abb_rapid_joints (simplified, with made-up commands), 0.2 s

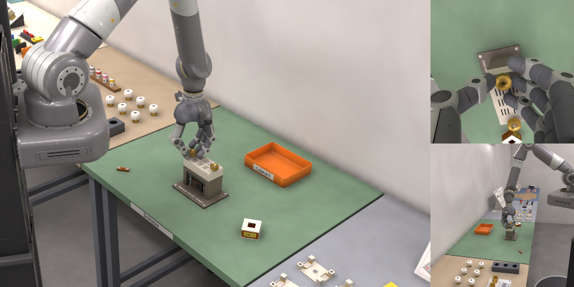R joints -29 46 5 118 -17 19 27, 438 255 130, 0 0 -100, 97 22 0, 21, tips 0 -21 175, 30 15 176, 0 23 178, -30 13 177. Torso joints 965. Base. Camera 62 -1297 1123, 24 82 -52, 97 -25 4
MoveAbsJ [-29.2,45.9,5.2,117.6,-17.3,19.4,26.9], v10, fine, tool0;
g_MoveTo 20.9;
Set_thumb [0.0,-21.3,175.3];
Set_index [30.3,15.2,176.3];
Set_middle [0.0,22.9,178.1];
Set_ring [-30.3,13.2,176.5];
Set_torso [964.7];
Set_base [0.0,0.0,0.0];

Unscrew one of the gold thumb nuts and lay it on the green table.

MoveAbsJ [-24.1,46.5,10.3,117.4,-29.3,20.8,7.1], v150, fine, tool0;
g_MoveTo 5.9;
Set_thumb [0.0,-12.4,172.3];
Set_index [30.3,15.4,176.1];
Set_middle [0.0,17.2,177.0];
Set_ring [-30.3,12.8,176.4];
Set_base [0.1,0.0,0.0];
